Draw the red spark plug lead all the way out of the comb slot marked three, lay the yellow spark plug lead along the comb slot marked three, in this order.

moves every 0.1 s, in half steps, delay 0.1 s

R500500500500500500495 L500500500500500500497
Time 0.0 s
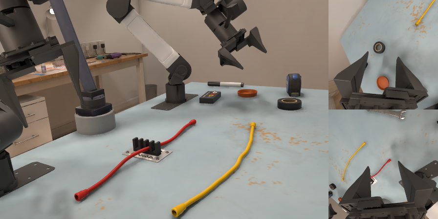C516 R462529347531594483409524465075 L561534462548573452413549488075

R504500501503502500500 L499500499501504499500
R511502502508506497495 L494500495505510497496
R524504506518514495500 L488502489512524492500
R540506512526524491495 L482502481521540489497
R559506518533530489500 L474502472527554481500
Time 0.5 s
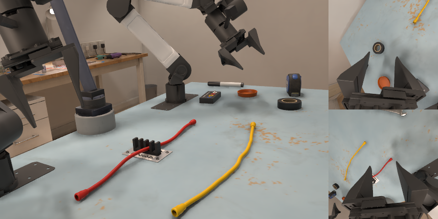C516 R464530348531594488408527471060 L559534461545574451414551497065

R575506521536532489495 L465502461531566477497
R585506522539534489500 L455506455532574473500
R589508523539534492495 L446508449532576473497
R591512524541534496500 L441510446529578473500
R591512524541532496495 L439508446527578473496
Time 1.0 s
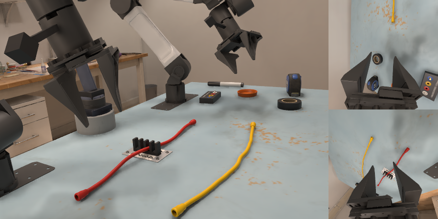C516 R479533353535593505406535501050 L550536452533578447436559549059

R591512524541532496500 L440508444525578472500
R591512524541532499495 L441508443524580470497
R592512525541532502500 L441510440519582469500
R591512524543532503496 L442510438515582468497
R592512523543532503500 L442510438512582468500
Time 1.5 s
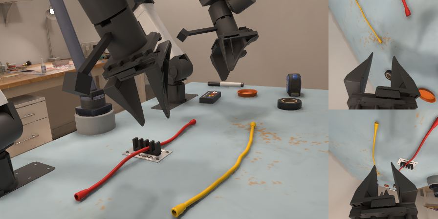C516 R497536358538589524410530532036 L536539440516582446488556582049

R592512523543530506500 L444508437509582468497
R588512522542528507500 L444506437505580467500
R582510519542528510500 L442506436502580467496
R569508516537524509500 L442506436499582467500
R557504511530520508500 L444506434497582468497
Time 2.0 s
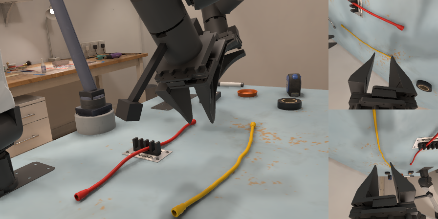C516 R516540363540581543419508559036 L521542427499584445554546570042

R543504509522514506500 L444508434494584468500
R531502504513508503500 L442512436491582468497
R523500501 L444516434489582467500
R514498499504504498500 L446518434487582467500
L448522435482582468500
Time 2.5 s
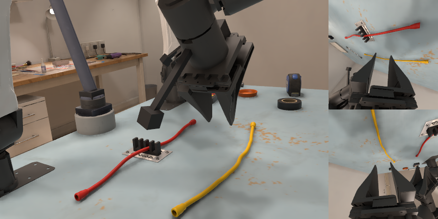C516 R521540365540578548423500564036 L509545415484583447592532522036

L450526439481582470500
R506500500 L451530446478582473500
R506500500503500500500 L455532452477578474500
L459532459477570477500
L467532465478560480500
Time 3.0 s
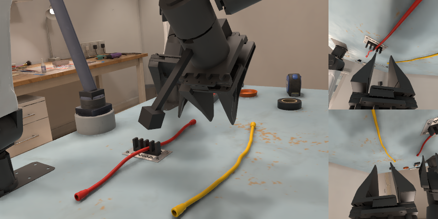C516 R521540365540578548423501564036 L500551406472581448594513469036

L474532475481548486500
L479532487488534489500
L486528495494522495500
L487524499
R504500498
